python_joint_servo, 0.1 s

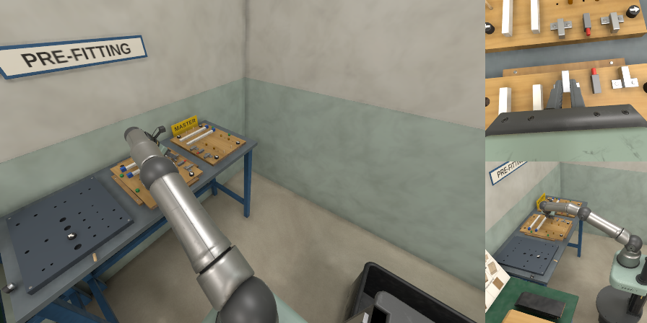R joints 8 66 -10 38 -27 70 -94, 745 -273 27, 0 -58 -81, -100 0 0, 13. Torso joints 407. Base. Camera -14 84 609, 49 -60 -63, -78 -63 0
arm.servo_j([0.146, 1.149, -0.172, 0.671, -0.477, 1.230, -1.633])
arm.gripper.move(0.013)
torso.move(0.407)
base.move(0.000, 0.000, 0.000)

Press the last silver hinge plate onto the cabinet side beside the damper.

arm.servo_j([0.145, 1.152, -0.172, 0.674, -0.478, 1.225, -1.630])
arm.gripper.move(0.000)
